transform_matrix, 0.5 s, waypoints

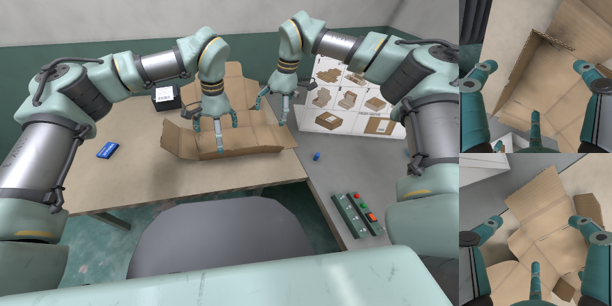R 570 -233 108, -3 0 -100, -52 85 2, 118, tips 0 -67 147, 58 33 147, -58 34 146. L 480 -9 103, -7 -2 -100, 45 89 -5, 133, tips 0 75 146, 65 -37 146, -65 -37 146. Base. Head -6 52. Camera 101 -10 482, 61 -6 -79, -11 -99 0
right matrix: -0.853 -0.521 -0.034 0.570 -0.521 0.853 0.004 -0.233 0.027 0.022 -0.999 0.108; gripper: 0.118; thumb: 0.000 -0.067 0.147; index: 0.058 0.033 0.147; middle: -0.058 0.034 0.146
left matrix: -0.890 0.449 -0.074 0.480 0.451 0.892 -0.017 -0.009 0.058 -0.049 -0.997 0.103; gripper: 0.133; thumb: 0.000 0.075 0.146; index: 0.065 -0.037 0.146; middle: -0.065 -0.037 0.146
base: 0.000 0.000 0.000
head: -0.106 0.906

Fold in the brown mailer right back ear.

right matrix: -0.862 -0.508 -0.003 0.631 -0.508 0.862 -0.003 -0.300 0.004 -0.001 -1.000 0.079; thumb: 0.000 -0.066 0.147; index: 0.058 0.034 0.146; middle: -0.058 0.033 0.146
left matrix: -0.886 0.458 -0.070 0.478 0.459 0.888 -0.002 -0.025 0.061 -0.034 -0.998 0.022; gripper: 0.134; thumb: 0.000 0.075 0.147; index: 0.064 -0.037 0.146; middle: -0.064 -0.037 0.147
